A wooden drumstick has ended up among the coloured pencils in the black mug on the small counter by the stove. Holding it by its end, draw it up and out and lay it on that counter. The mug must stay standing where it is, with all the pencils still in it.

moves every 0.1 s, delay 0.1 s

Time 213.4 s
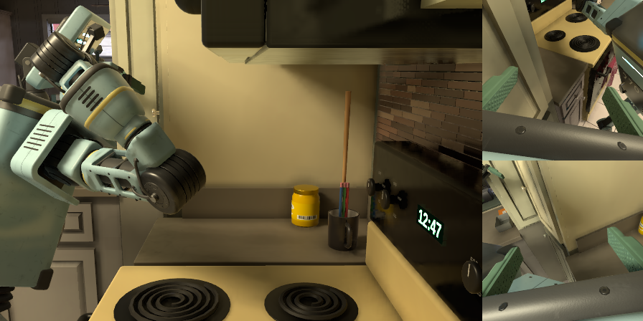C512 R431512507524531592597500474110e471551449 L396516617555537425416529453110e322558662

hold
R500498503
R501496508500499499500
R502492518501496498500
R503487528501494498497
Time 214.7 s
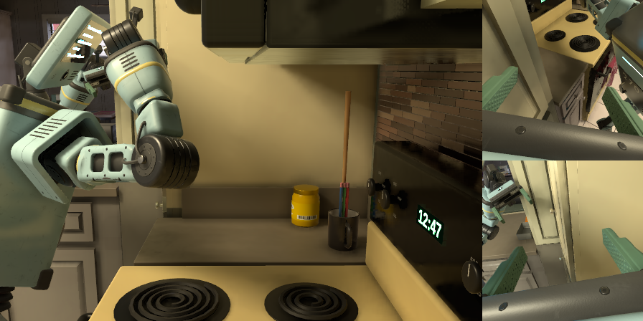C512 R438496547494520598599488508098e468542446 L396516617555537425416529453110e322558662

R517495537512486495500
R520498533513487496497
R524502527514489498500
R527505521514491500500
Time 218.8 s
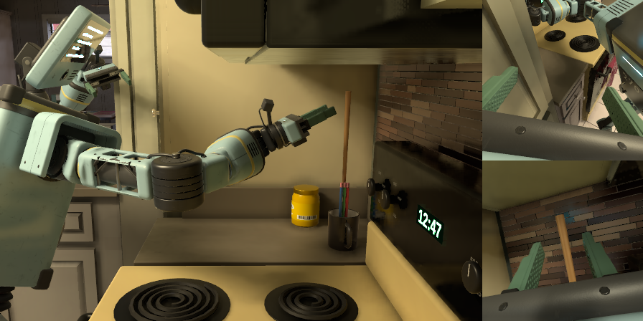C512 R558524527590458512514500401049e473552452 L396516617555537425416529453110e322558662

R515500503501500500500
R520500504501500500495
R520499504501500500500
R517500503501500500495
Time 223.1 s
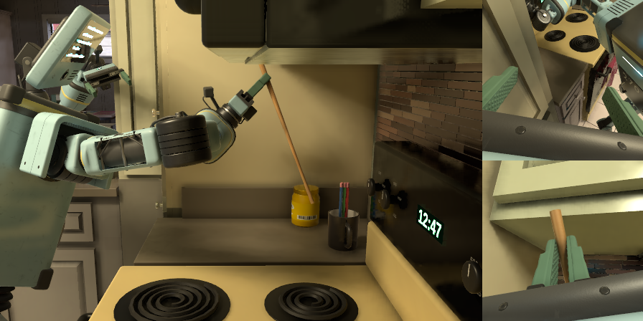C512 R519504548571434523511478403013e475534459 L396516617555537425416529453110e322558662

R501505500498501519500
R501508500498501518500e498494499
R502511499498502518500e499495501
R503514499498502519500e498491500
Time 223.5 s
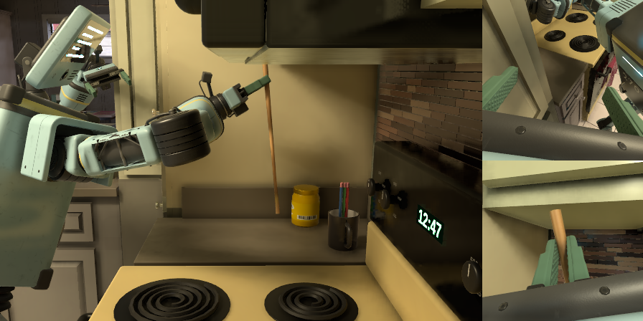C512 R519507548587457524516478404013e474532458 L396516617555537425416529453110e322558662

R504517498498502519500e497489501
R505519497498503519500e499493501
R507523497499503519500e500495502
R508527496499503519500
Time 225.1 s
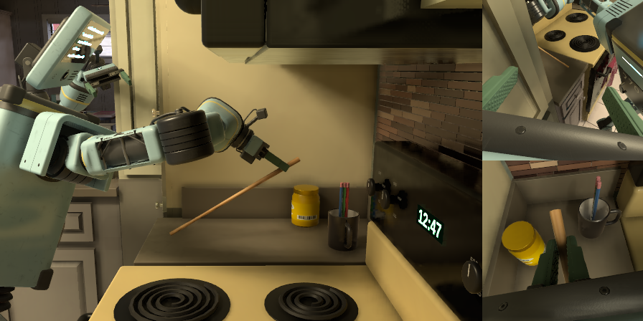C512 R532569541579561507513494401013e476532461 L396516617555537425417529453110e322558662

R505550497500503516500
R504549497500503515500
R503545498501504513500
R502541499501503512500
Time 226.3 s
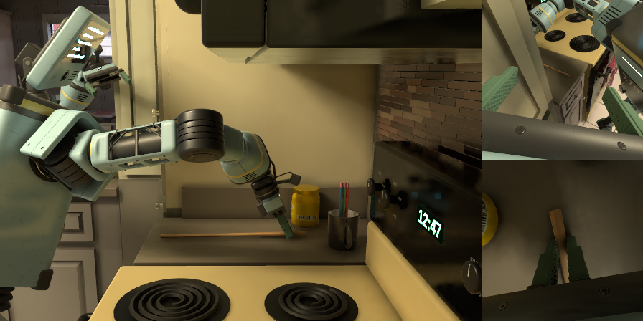C512 R535613540544590501502500400013e482534474 L396516617555537425417529453110e322558662

hold
hold
R500500500500500500510
R500500500500500500506
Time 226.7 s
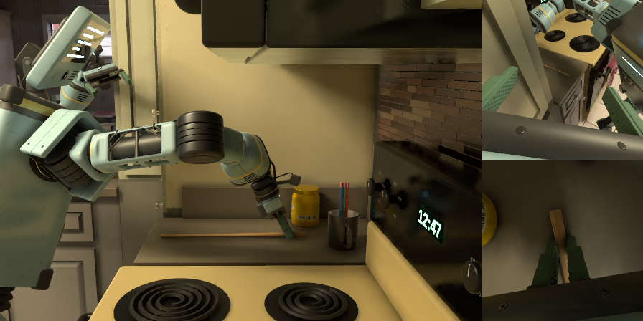C512 R535613540544590501502500400013e482535474 L396516617555537425416529453110e322558662

R500500500500500499505
hold
hold
hold
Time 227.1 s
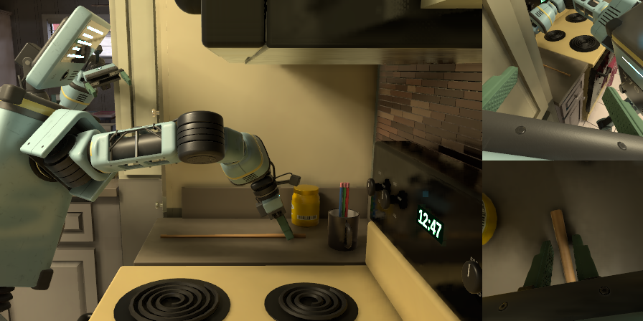C512 R535614540544590501502500400026e482535473 L396516617555537425416529453110e322558662

R501500500500500500513
R501499500
R500499500
hold
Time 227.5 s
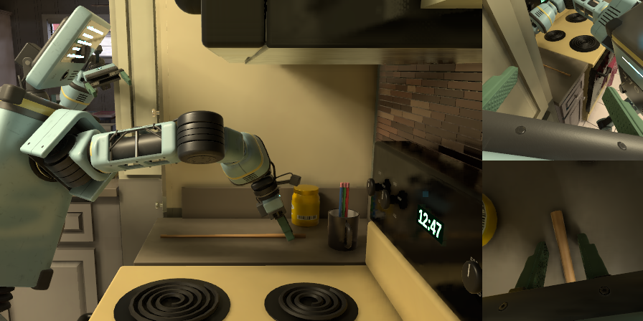C512 R535613540544590501502500400039e482535474 L396516617555537425416529453110e322558662

R500499500500500500515
R499495500500500499500
R498489500500500497519
R496479500500500494500
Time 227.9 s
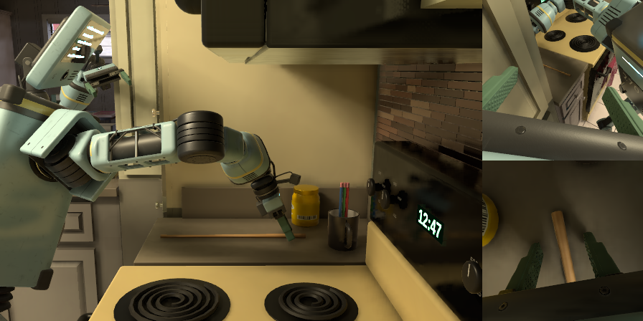C512 R535612540545589501502500400054e482534473 L396516617555537425416529453110e322558662

R493469501501500491521
R489463501501500488500
R485460500500500487520
R483462500500500488500e495503488
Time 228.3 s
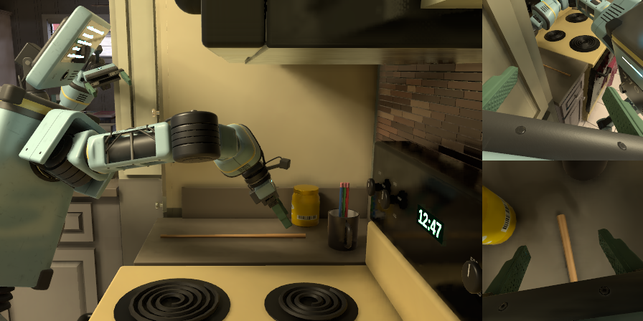C512 R532600540556583502502500400089e479534467 L396516617555537425416529453110e322558662

R484468500500500490508
R488479500500501493500
R493488500500501496500
R497495500500500498500
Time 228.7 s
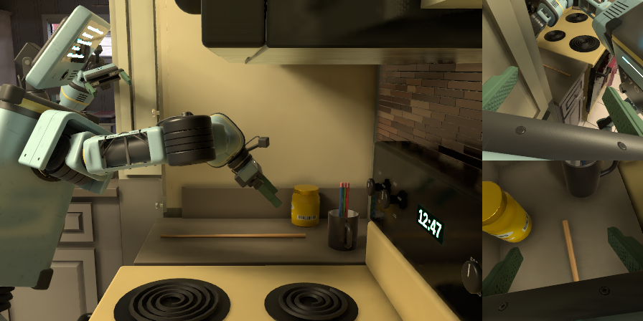C512 R525586539568573501502500400110e477534463 L396516617555537425416529453110e322558662

hold
hold
hold
hold
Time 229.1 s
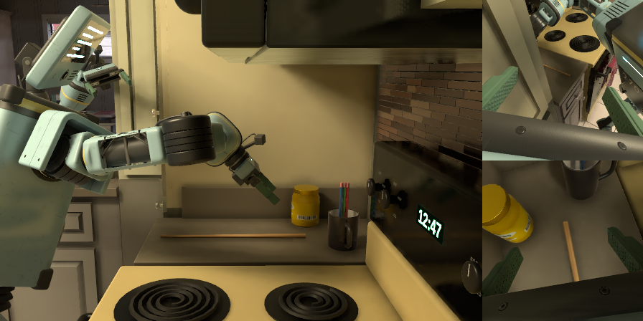C512 R524585539570572501502500400110e477534462 L396516617555537425416529453110e322558662

hold
hold
hold
hold
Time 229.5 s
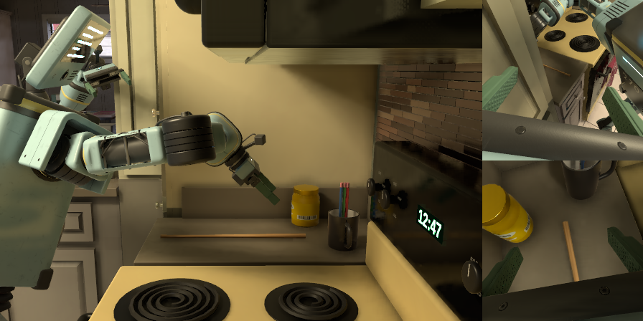C512 R524585539570572501502500400110e477534462 L396516617555537425416529453110e322558662

hold
hold
hold
hold
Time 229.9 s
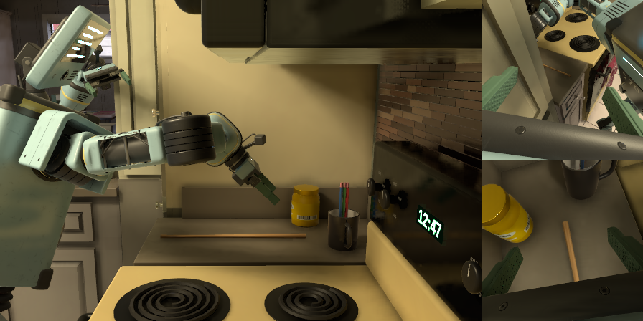C512 R524585539570572501502500400110e477534462 L396516617555537425416529453110e322558662

done
